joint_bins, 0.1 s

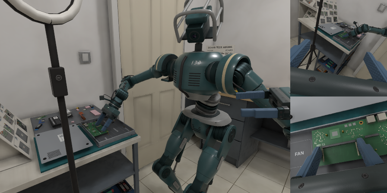R joints 50 55 -67 117 29 -68 -118, 520 -230 844, 67 1 -74, 3 -100 1, 72. L joints -21 44 61 117 132 -86 139, 307 372 1084, 51 -85 -15, -84 -53 11, 110. Torso joints 351. Base. Camera 790 569 1234, -56 -78 -27, -81 58 -2

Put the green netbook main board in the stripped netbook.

127 128 128 127 127 129 128 144 128 128 128 128 128 128 128 255 128 128 128 128
